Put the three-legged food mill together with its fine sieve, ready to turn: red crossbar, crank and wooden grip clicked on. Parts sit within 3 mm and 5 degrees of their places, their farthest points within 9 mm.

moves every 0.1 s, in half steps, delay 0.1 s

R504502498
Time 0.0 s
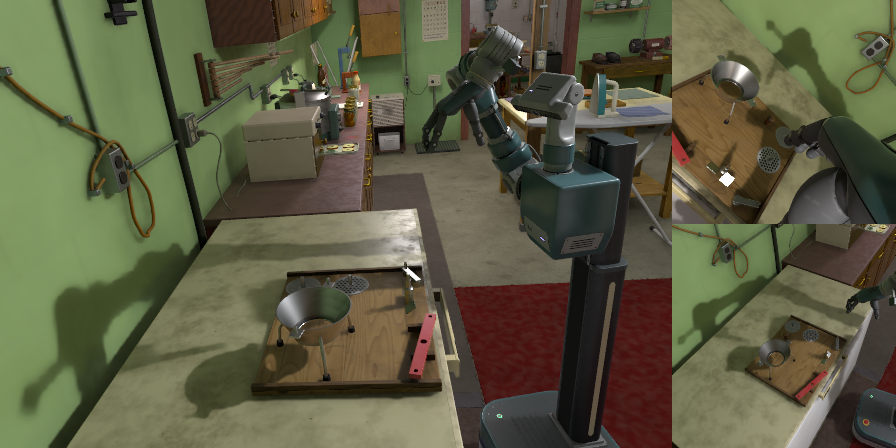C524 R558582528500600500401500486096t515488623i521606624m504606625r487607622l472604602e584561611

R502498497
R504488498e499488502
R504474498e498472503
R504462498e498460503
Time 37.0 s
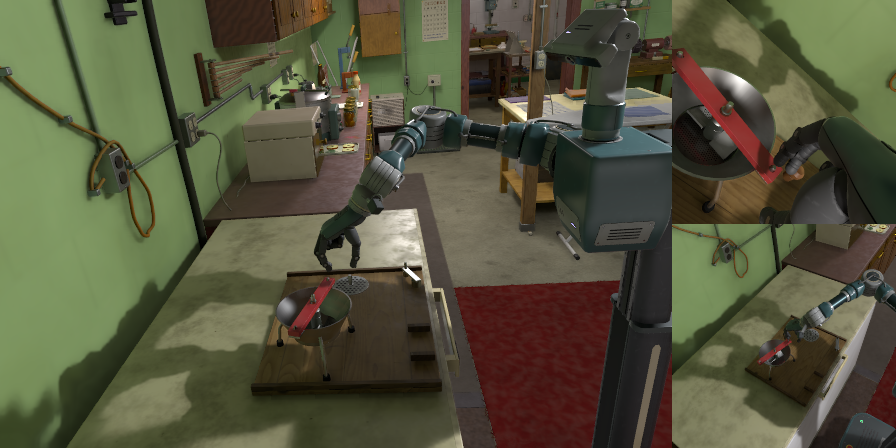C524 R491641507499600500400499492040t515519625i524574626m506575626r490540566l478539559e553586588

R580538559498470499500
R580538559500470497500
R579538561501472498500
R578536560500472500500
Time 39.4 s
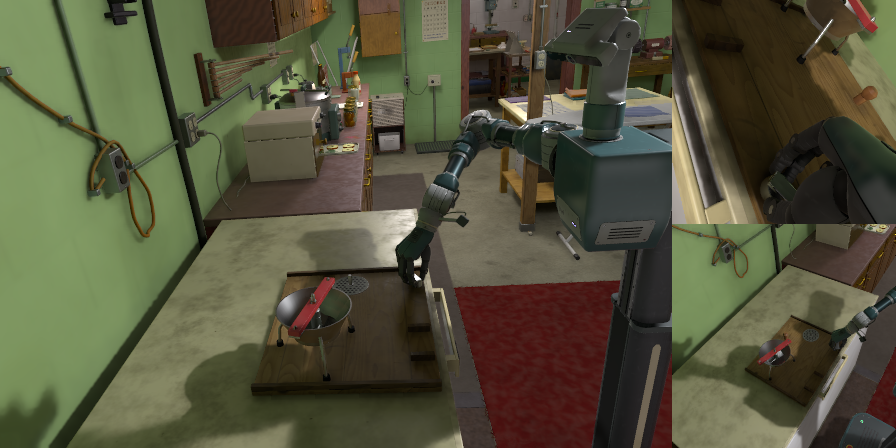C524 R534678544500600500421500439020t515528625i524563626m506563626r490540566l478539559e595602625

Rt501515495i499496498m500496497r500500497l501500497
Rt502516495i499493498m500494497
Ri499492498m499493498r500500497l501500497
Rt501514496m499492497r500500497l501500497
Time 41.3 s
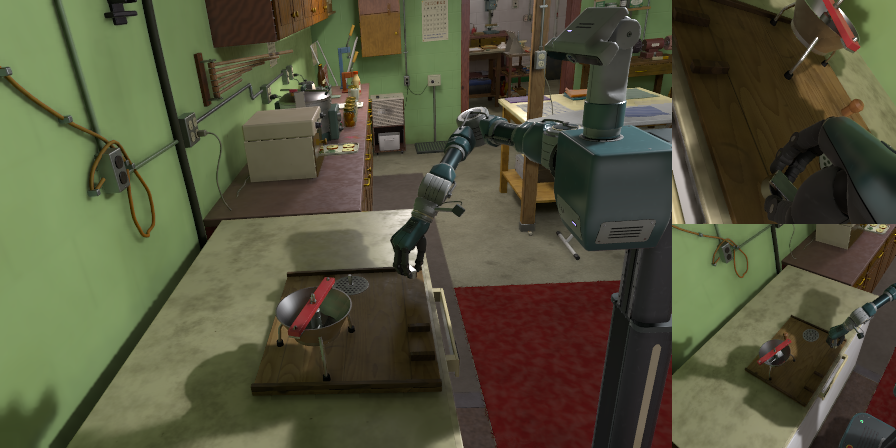C524 R528665538500600500420500441018t515530624i524564625m506563625r490543556l478542550e586598621

R430452426500506500500
R429458425502508501500
R427460424502508501500
R428460422499506502500
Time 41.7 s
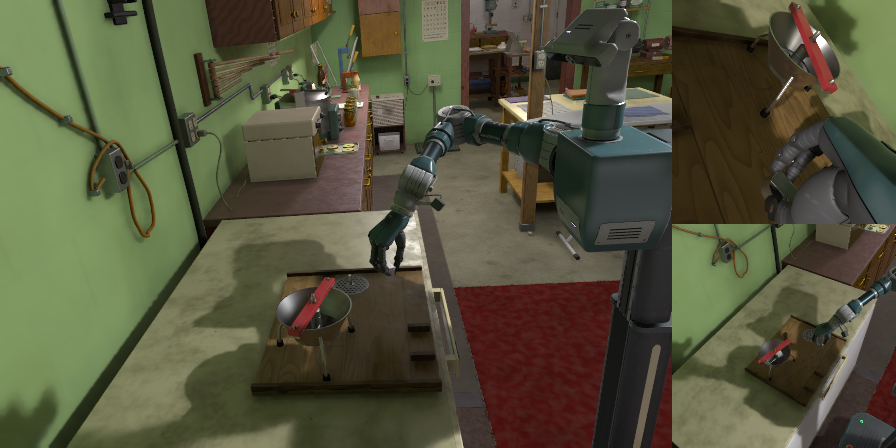C524 R512655522500600500416500445018t515530624i524564625m506563625r490543556l478542550e567592607

R430460423499506502500
R429458425502508501500
R427458424502508501500
R428460422499508502500
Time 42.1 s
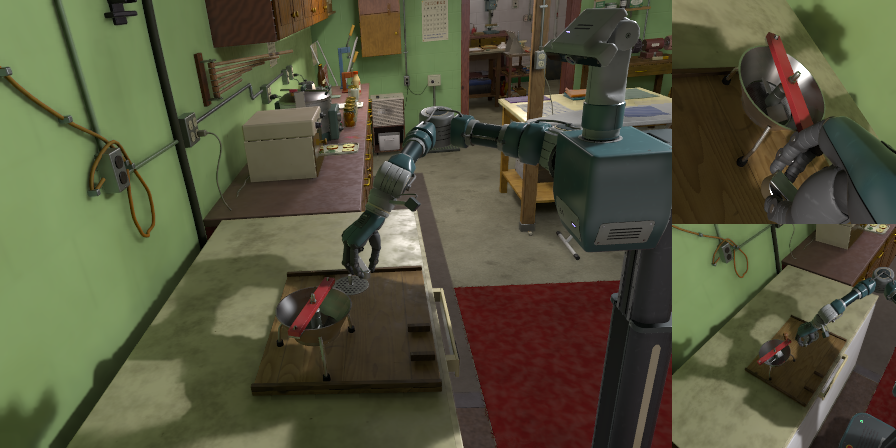C524 R496646506500600500414501449018t515530624i524564625m506563625r490543556l478542550e554588590

R427462424499508502500
R429462425500506503500
R430470426500506503500
R437480431499506502500
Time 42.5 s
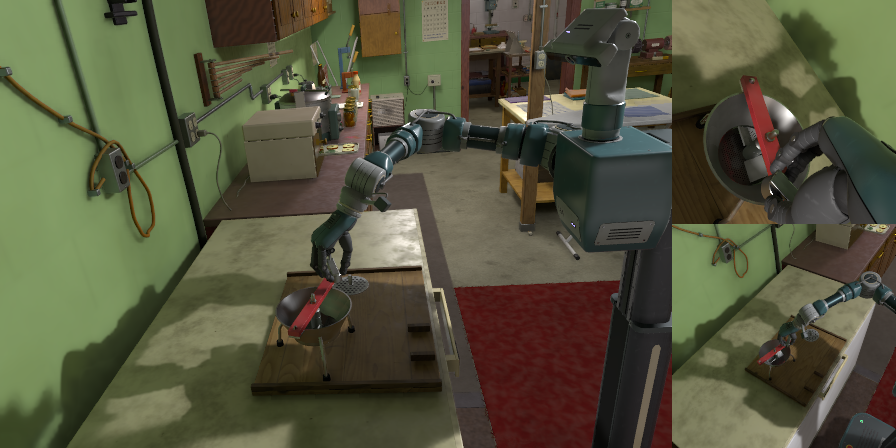C524 R480638490500600500411500454018t515530624i524564625m506563625r490543556l478542550e546586570

R454502451500506500500
R476518472
R492516491500502503500
hold
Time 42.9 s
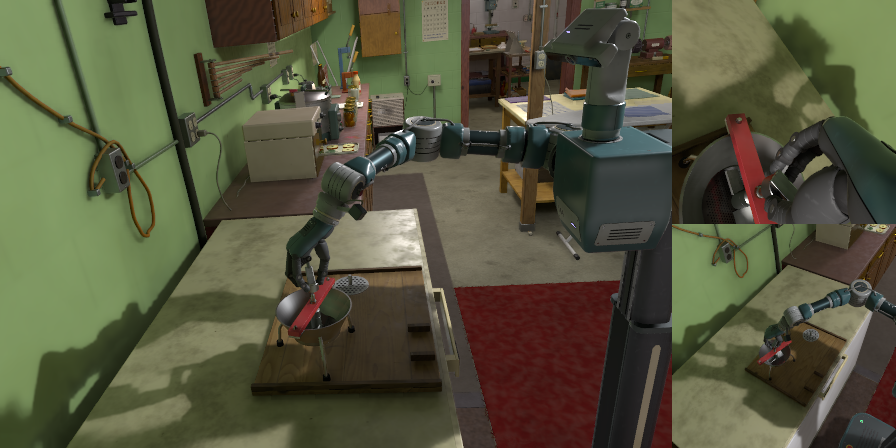C524 R472638480501600500410501457018t515530624i524564625m506563625r490543556l478542550e543588559

hold
R503502500
Ri498491497
hold
hold
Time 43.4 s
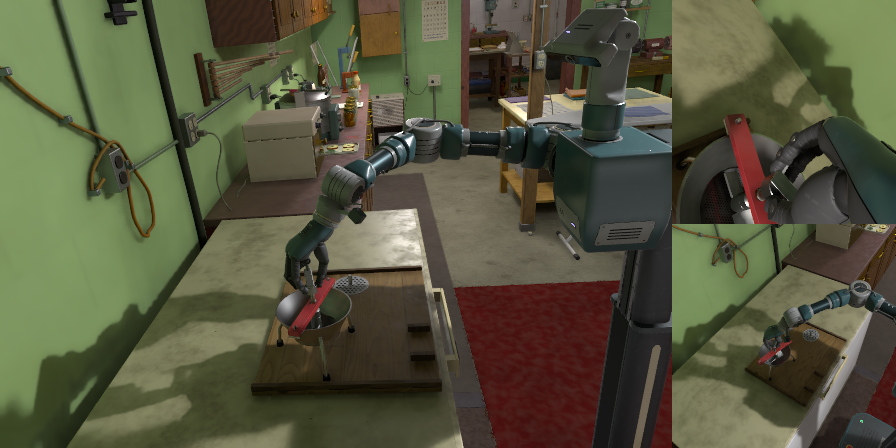C524 R471638481500600500410500457018t515530624i524564625m506563625r490543556l478542550e543588559

R503502500t501509498i499494499m501496499
hold
Ri499493498
hold
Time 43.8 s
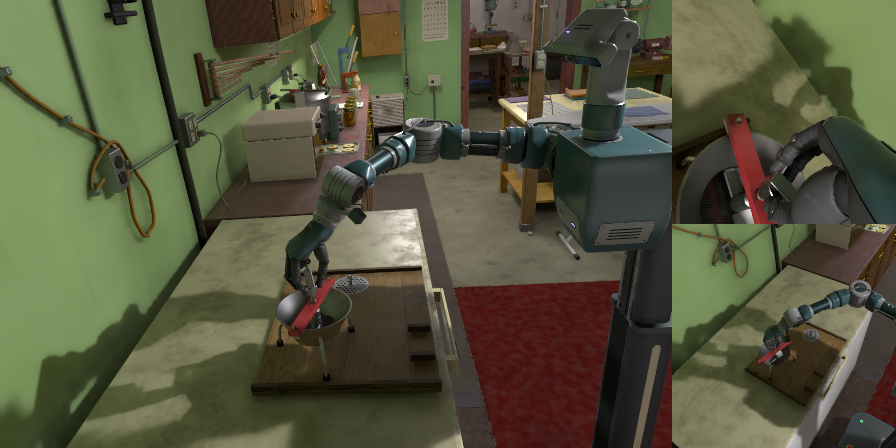C524 R471639481500600500410500457019t515529624i524564626m507563626r490543556l478542550e543588559

hold
R504502498502500501500
R506502499502500504500
R506500499504500505500
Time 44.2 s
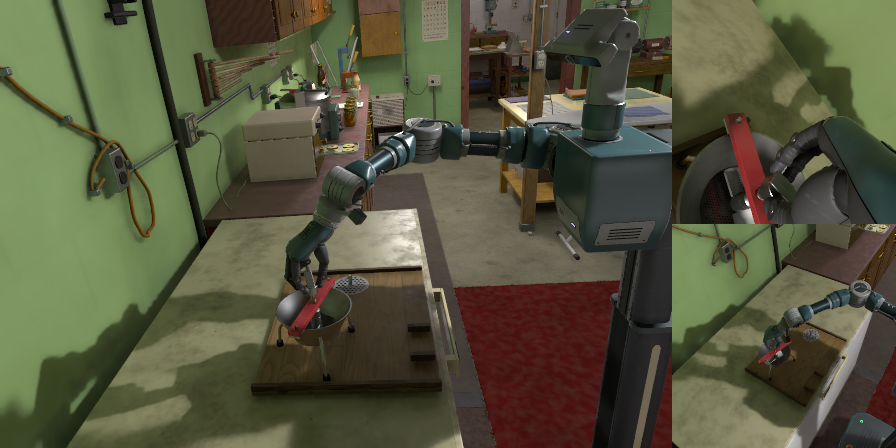C524 R472639481499600501410499457019t515529624i524563625m507563626r490543556l478542550e543588559

R504502501504500505500
R503508500
R503514500
R503522500
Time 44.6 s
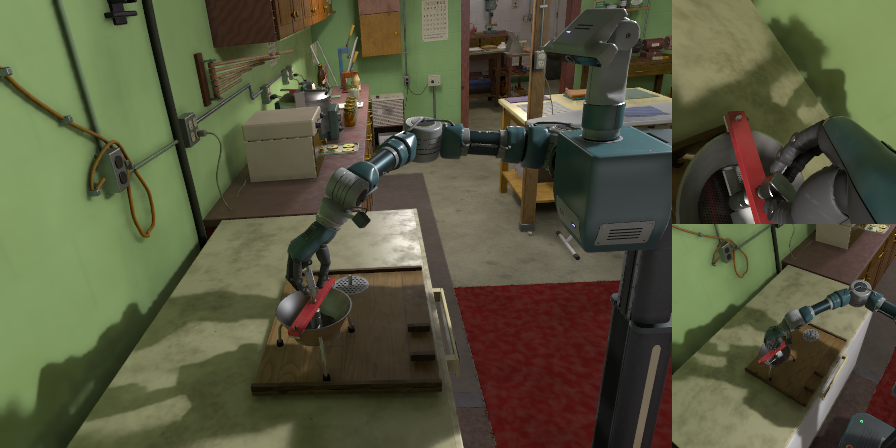C524 R472640481497600502410498457019t515529624i524563625m507563626r490543556l478542550e543588560

R502524497
R502516497
Rt502511497i499494498
hold
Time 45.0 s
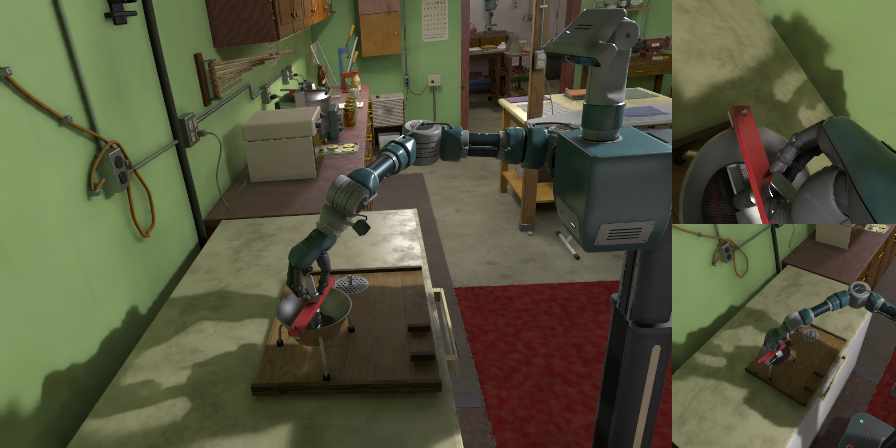C524 R472643481497600502410498457019t515529624i524563625m507563626r490543556l478542550e543590559

hold
R503500500t501505499i499497499m500498499
R503498500t500499500i500499500m500499500
Ri500501500m500501500
R503496500t500498500i500501500m500502500
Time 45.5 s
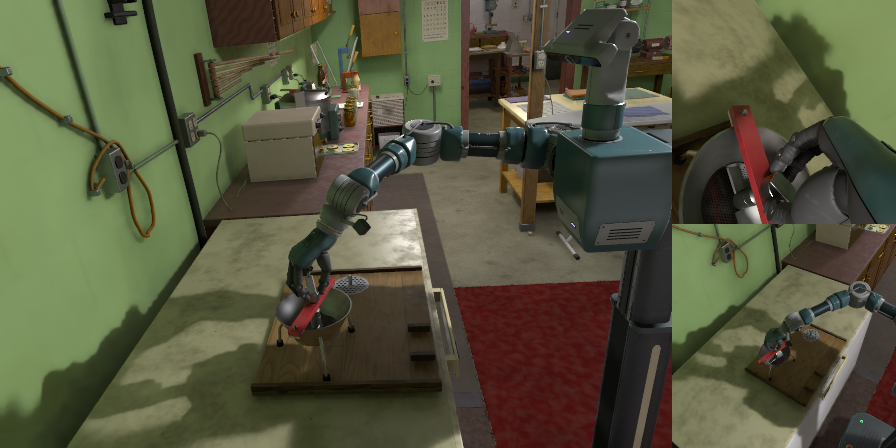C524 R472643481497600502410498457021t515528624i524564625m507564626r490543556l478542550e543590560

R503484500t500498500i500502500m500502500
R500472497t500497500i500503500m500503500
R484470488498500496500t500493500i500508500m500509500r500498504l500498502
R470478483496500495500l500498505
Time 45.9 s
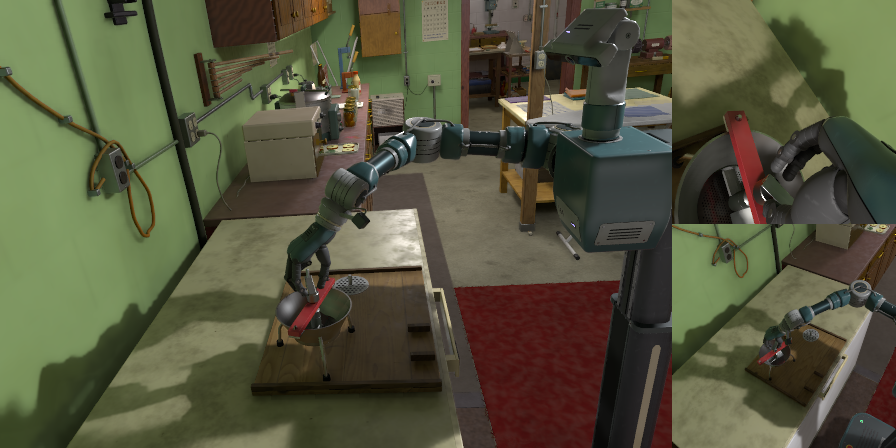C524 R470638480498600502410498457030t515524624i524569625m507569626r490543557l478541551e543588558

R473498483498500496500m500505499r500498507l500499504
R486516489498500499500r500500504l501499506
R496524495498500499500r500500504
R500524500l501500504
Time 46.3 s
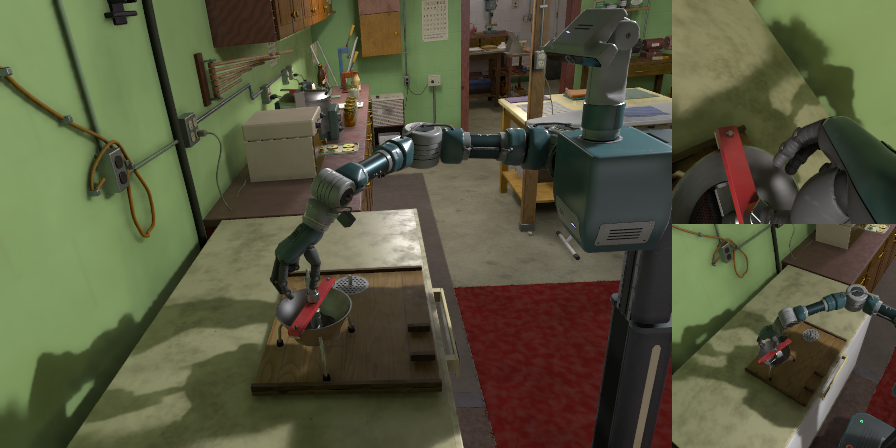C524 R466639478500600500410500457039t515520624i524573625m507574625r490541563l479539558e542590553

R503528500r500500502
R503534500l500500501
R503536500r500499501
Rr500499501
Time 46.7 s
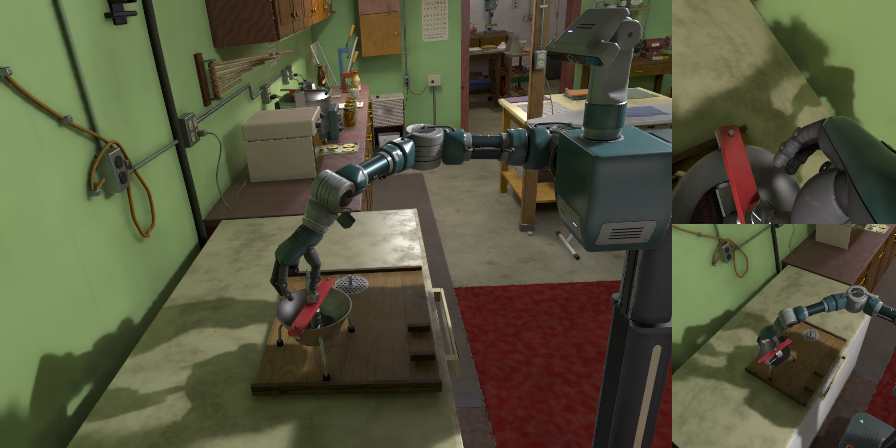C524 R466639478501600499410500457038t515521624i524573625m507574625r490541565l479539560e542591552

hold
hold
R500518500t501498502
R499500504
